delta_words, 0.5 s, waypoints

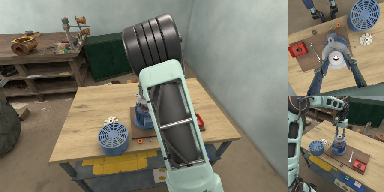R 20 478 576, 1 100 -1, -99 1 -10, 53. Base. Head -7 40. Camera 709, 0 65 76, 100 0 0

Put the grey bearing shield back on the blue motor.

R down 43 tipaway 0 close 9 E500499
